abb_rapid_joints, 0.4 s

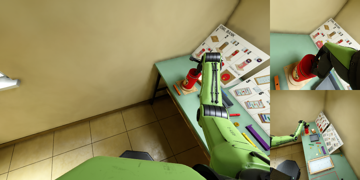R joints 42 18 63 -70 22, 683 -361 154, 1 -1 -100, 87 -50 1, 2, tips 17 34 106, 18 57 108, 6 44 71, -10 40 62. Torso joints 759. Base. Camera 120 6 722, 56 5 -83, 9 -100 0
MoveAbsJ [41.5,17.8,63.0,-70.3,22.0], vmax, fine, tool0;
g_MoveTo 1.8;
Set_thumb [17.5,33.7,106.1];
Set_index [18.4,57.4,107.7];
Set_middle [6.2,43.7,70.5];
Set_ring [-9.8,40.3,62.3];
Set_torso [758.9];
Set_base [0.0,0.0,0.0];

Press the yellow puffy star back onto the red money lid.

MoveAbsJ [41.6,17.9,63.3,-70.7,21.9], vmax, fine, tool0;
g_MoveTo 0.0;
Set_thumb [17.5,37.7,104.3];
Set_index [19.4,53.5,106.4];
Set_middle [6.2,43.7,65.4];
Set_ring [-9.8,41.3,58.4];
